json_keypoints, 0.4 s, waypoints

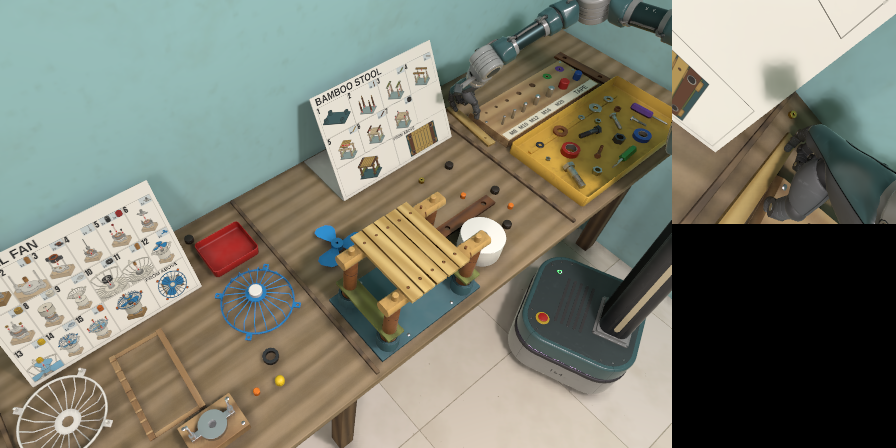R 609 -81 33, -35 -6 -93, 88 -36 -31, 47, tips 15 5 124, 15 89 124, 6 43 74, -10 40 66, -21 39 60. Base. Camera 321 1265 1181, 29 -53 -80, -87 -49 0
{"arm": {"points": [651.6, -74.3, 145.4, 580.1, -69.6, 43.5, 638.9, -93.3, 22.9], "thumb": [14.9, 4.6, 123.7], "index": [15.5, 89.3, 123.5], "middle": [6.0, 43.1, 74.4], "ring": [-9.7, 40.0, 65.7], "little": [-21.1, 39.1, 59.7]}, "base": [0.0, 0.0, 0.000]}

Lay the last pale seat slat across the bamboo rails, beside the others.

{"arm": {"points": [683.8, -93.4, 142.9, 611.2, -88.2, 41.5, 671.9, -112.7, 20.2], "thumb": [14.8, 4.5, 123.7], "index": [15.3, 92.5, 124.5], "middle": [6.1, 43.1, 74.5], "little": [-20.8, 39.1, 59.8]}}
